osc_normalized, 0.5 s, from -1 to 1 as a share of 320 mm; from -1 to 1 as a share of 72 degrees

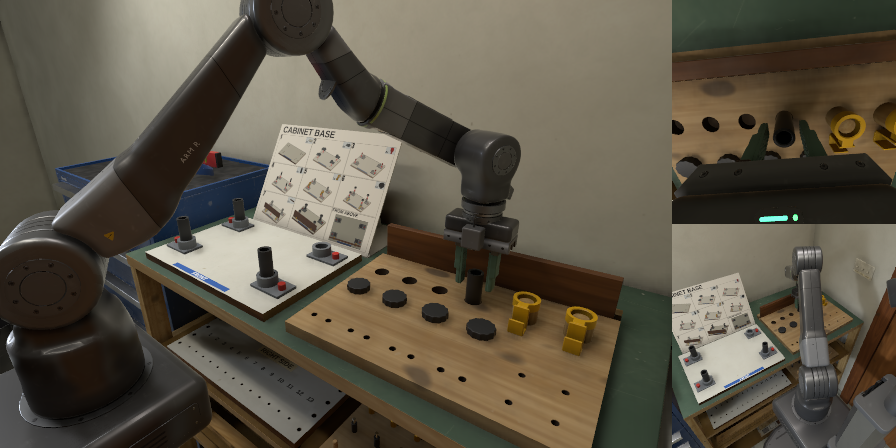R 593 -334 66, 0 0 -100, 5 -100 0, 43. Base. Camera -50 -575 443, 69 61 -37, 65 -76 -4

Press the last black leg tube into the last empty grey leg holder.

[-0.001, 0.000, -0.006, -0.005, -0.004, 0.000, 1.00, 0.000, 0.000, 0.000]
